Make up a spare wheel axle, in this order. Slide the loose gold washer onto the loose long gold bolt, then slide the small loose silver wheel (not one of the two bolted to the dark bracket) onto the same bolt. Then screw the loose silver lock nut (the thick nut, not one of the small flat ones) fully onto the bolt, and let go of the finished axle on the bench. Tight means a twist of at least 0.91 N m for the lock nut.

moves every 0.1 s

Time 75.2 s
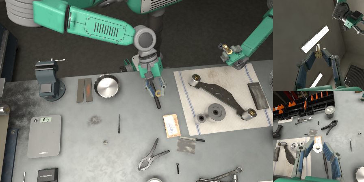C570 R524662308528575440409541509026e429594351 L591650343441423474430564469019e670656419

R539469532500495494500
R537469533500495494500
R536468533501495494500
R536466531501495494500
R536465529501494494500
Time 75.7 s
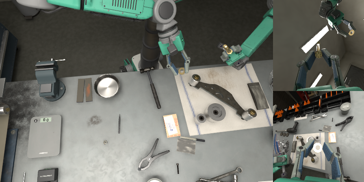C570 R544645324541571443414550502026e440584355 L591650343441423474430564469019e670656419

R536464527501494494500
R534463525501495494500
R531464523501496495500
R527467520500496495500
R523472517500497496500
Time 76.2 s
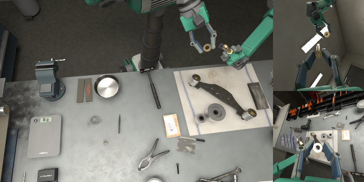C570 R561628336552568448419558495026e450576359 L591650343441423474430564469019e670656419

R518477514500497497500
R513483510500498497500
R508488507
R503492504500499499500
hold
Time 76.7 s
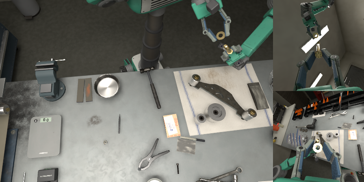C570 R568620340556566450421561493026e454574361 L591650343441423474430564469019e670656419

hold
hold
R499499501
hold
R498500501
hold
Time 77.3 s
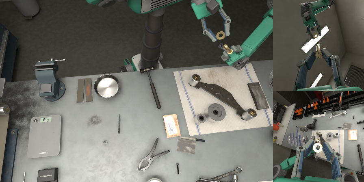C570 R568620340556566450421561493026e454574361 L591650343441423474430564469019e670656419

hold
hold
R501501498
R504503494
R505505491500500499500
R506505490
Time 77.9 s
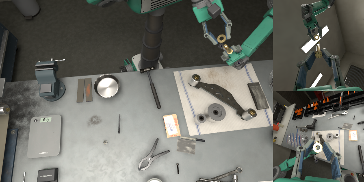C570 R570622338556566450421561493026e455575359 L591650343441423474430564469019e670656419

R506505491
R506505493
R506507498
R507508502
R507508504
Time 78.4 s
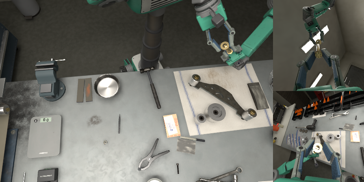C570 R573626334556566450422562493026e459576357 L591650343441423474430564469019e670656419

R505507505
R502504503
hold
hold
hold
hold
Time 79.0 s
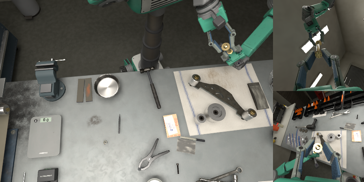C570 R575628335557566450422562493026e461576357 L591650343441423474430564469019e670656419

R503504503
R507510505
R511515507
R513516508
R513517508
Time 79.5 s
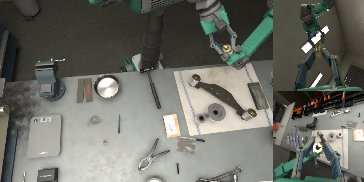C570 R579633337556566450422562493026e468576357 L591650343441423474430564469020e670656419

R512516508
R510514507
R508511506
hold
R500500502
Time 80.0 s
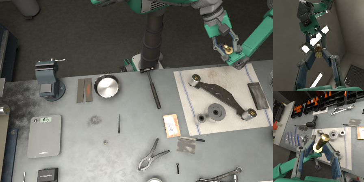C570 R585641340556566450422562493026e475577356 L592650343441423474430564469019e670656419

hold
hold
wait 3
R497498500
hold
hold
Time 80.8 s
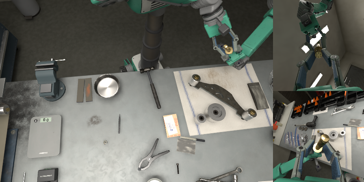C570 R585641339557566450422562493026e475577356 L592650343441423474430564469019e670656419

hold
R499499501500500500538
hold
hold
hold
hold
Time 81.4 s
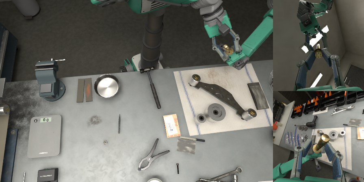C570 R585641339556566450422562493049e475577356 L592650343441423474430564469019e670656419

hold
hold
hold
R497498502
R495496507
R492493514
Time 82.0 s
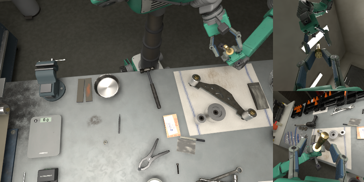C570 R584641341556566450422562493065e474577356 L592650343441423474430564469019e670656419

R487491522499499500500
R480492525498497501500
R471503515496493504500
R465515500493489506500
R467525481492487507500
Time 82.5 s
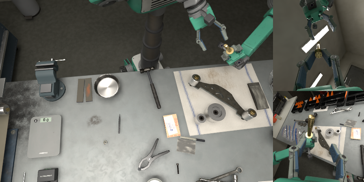C570 R572643347558565452420556478065e465575358 L592650343441423474430564469019e670656419

R471529469492486507500
R474531464492486507500
R474531465491486507500
R475533468491486507500
R477536472491486508500
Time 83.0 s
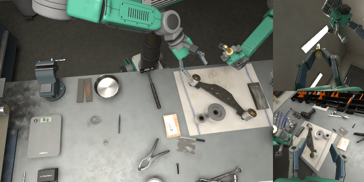C570 R559661329562566457423540450065e449587348 L591650343441423474430564469019e670656419

R484541475491486508500
R493545478491487507500
R503546481491488506500
R510546482492488506500
R515545480492488506500
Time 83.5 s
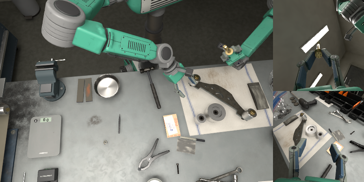C570 R558685317563568462434521428065e451601338 L591650343441423474430564469019e670656419

R518543479493489506500
R518543477493490506500
R519542477493490505500
R519541479493490504500
R520540481494491504500
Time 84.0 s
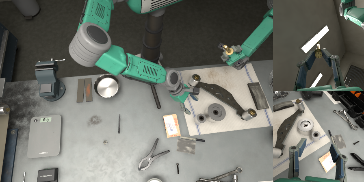C570 R568709305562570466448505415065e466616330 L591650343441423474430564469019e670656419

R520537486495493503500
R519533491497495502500
R517528496498498501500
R515522500
R512516502
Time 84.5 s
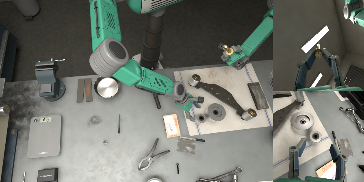C570 R577726301562571467453500412065e479630328 L591650343441423474430564469019e670656419

R508510502
R504504502
hold
hold
hold
R503507500
